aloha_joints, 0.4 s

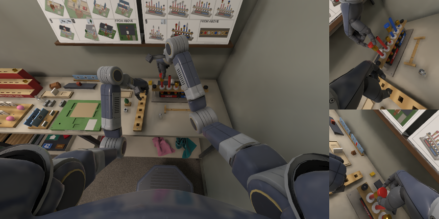R joints -15 60 -13 67 11 -88 4, 622 36 198, 1 1 -100, 91 42 1, 15, tips 17 26 124, 16 67 126, 6 45 62, -10 43 56, -22 42 51. L joints 6 33 -7 101 24 -101 -22, 513 138 134, -1 0 -100, -82 57 1, 19, tips 14 -23 124, 15 -71 126, 6 -44 74, -10 -40 66, -21 -39 59. Torso joints 561. Base. Camera 105 3 610, 56 2 -83, 3 -100 0
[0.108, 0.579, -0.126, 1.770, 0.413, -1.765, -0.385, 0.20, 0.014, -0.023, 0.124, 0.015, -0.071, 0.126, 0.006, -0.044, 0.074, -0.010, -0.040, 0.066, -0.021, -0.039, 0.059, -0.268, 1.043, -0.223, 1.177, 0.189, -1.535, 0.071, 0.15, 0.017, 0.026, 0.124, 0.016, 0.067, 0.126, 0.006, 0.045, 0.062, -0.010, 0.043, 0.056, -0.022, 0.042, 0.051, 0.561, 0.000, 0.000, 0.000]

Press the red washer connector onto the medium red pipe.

[0.108, 0.580, -0.126, 1.766, 0.413, -1.764, -0.386, 0.20, 0.015, -0.023, 0.124, 0.015, -0.070, 0.126, 0.006, -0.044, 0.074, -0.010, -0.040, 0.066, -0.021, -0.039, 0.059, -0.266, 1.015, -0.225, 1.175, 0.186, -1.508, 0.068, 0.00, 0.020, 0.058, 0.112, 0.021, 0.035, 0.112, 0.006, 0.045, 0.063, -0.010, 0.042, 0.056, -0.022, 0.041, 0.052, 0.561, 0.000, 0.000, 0.000]
